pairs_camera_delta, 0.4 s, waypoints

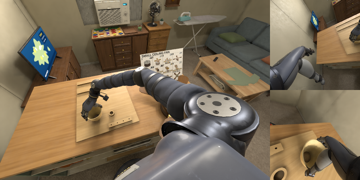R -290 162 735, 0 64 77, -66 58 -48, 96, tips 16 -15 121, 21 111 121, 4 102 125, -12 101 121, -28 100 105. L -465 205 191, 0 64 77, 64 59 -49, 96, tips 15 12 123, 21 -106 124, 4 -106 125, -13 -107 122, -28 -104 102. Base. Head -40 50. Camera 761, 0 -64 -77

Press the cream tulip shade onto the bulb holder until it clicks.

R: position x=+40 y=-39 z=-37 rotation rx=-0.1 ry=+2.9 rz=+4.0 grip=-4 thumb thumb_x=-3 thumb_y=+6 thumb_z=+1 index index_x=-1 index_y=-9 index_z=+3 middle middle_x=+0 middle_y=-9 middle_z=+1 ring ring_x=+0 ring_y=-4 ring_z=+1 little little_x=+0 little_y=+0 little_z=+0 | L: position x=+0 y=+0 z=+0 | base forward=+0 left=+0 turn_left=+0.0 | head pan=+0.1 tilt=+0.0
